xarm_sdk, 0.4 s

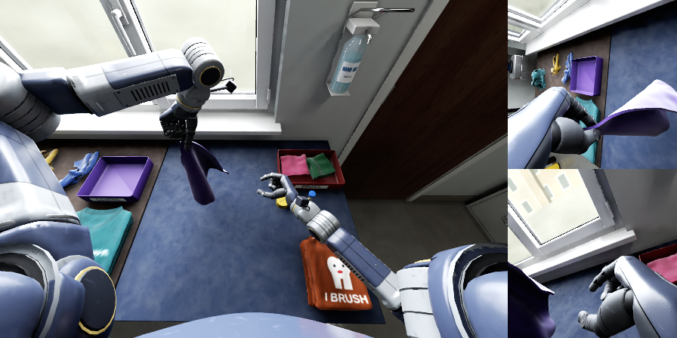R 431 -30 200, 26 88 -40, 96 -24 11, 19, tips 15 23 124, 15 72 125, 6 44 74, -10 40 66, -22 40 59. L 463 193 367, -46 8 -89, -60 -76 24, 0, tips 14 -44 124, 16 -54 126, 6 -45 63, -10 -43 56, -22 -42 51. Base. Head 0 54. Camera 106 0 754, 58 0 -81, 0 -100 0
right.set_servo_cartesian([430.6, -29.9, 200.3, 165.4, -65.4, 89.3])
right.set_gripper_position(172)
right.move_thumb(15.1, 23.5, 124.3)
right.move_index(15.3, 72.1, 125.4)
right.move_middle(6.4, 43.8, 74.4)
right.move_ring(-9.6, 40.3, 65.6)
right.move_little(-21.6, 39.6, 59.1)
left.set_servo_cartesian([462.6, 192.8, 367.4, 164.6, 23.3, -44.7])
left.set_gripper_position(0)
left.move_thumb(14.2, -44.4, 123.6)
left.move_index(16.5, -54.0, 126.2)
left.move_middle(6.2, -44.7, 62.7)
left.move_ring(-10.0, -42.7, 55.9)
left.move_little(-21.8, -41.8, 50.7)
base.move(0.0, 0.0, 0.0)
head.move(0.0, 54.3)

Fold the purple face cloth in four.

right.set_servo_cartesian([430.7, -29.9, 200.8, 165.4, -65.4, 89.3])
right.set_gripper_position(175)
right.move_thumb(15.0, 23.6, 124.3)
right.move_index(15.2, 72.2, 125.3)
right.move_middle(6.3, 43.8, 73.8)
right.move_ring(-9.6, 40.4, 64.9)
right.move_little(-21.4, 39.6, 59.1)
left.set_servo_cartesian([462.6, 193.7, 367.2, 164.6, 23.4, -44.7])
left.set_gripper_position(3)
left.move_thumb(21.3, -84.1, 98.7)
left.move_index(26.5, -8.4, 96.0)
left.move_middle(6.2, -44.7, 63.1)
left.move_ring(-10.1, -42.9, 55.9)
left.move_little(-21.3, -41.6, 50.9)
base.move(-0.2, 0.0, 0.0)
